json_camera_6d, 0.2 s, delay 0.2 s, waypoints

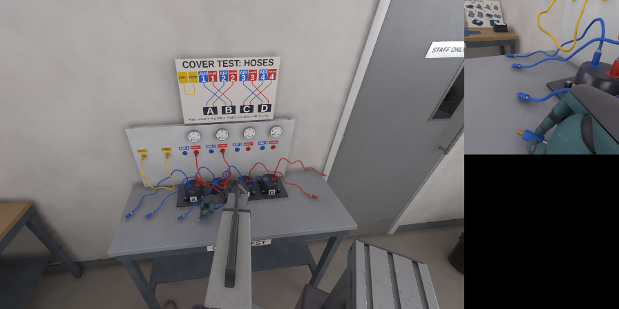R -137 296 994, -36 92 14, -78 -38 50, 0, tips 18 40 122, 16 62 122, 7 33 71, -8 29 65, -17 31 57. Base. Head -64 35. Camera 1696, 0 -82 -58
{"arm": {"position": [-0.137, 0.296, 0.994], "rotation": [-0.513, -0.073, -0.855, -0.777, -0.384, 0.499], "gripper": 0.000, "thumb": [0.018, 0.040, 0.122], "index": [0.016, 0.062, 0.122], "middle": [0.007, 0.033, 0.071], "ring": [-0.008, 0.029, 0.065], "little": [-0.017, 0.031, 0.057]}, "base": [0.000, 0.000, 0.000], "head": [-1.123, 0.615]}

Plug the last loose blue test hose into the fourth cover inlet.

{"arm": {"position": [-0.137, 0.292, 0.991], "rotation": [-0.518, -0.062, -0.853, -0.776, -0.386, 0.499], "gripper": 0.000, "thumb": [0.019, 0.063, 0.111], "index": [0.019, 0.040, 0.115], "middle": [0.007, 0.032, 0.071], "ring": [-0.008, 0.029, 0.063], "little": [-0.017, 0.031, 0.057]}, "base": [0.000, 0.000, 0.000], "head": [-1.119, 0.616]}
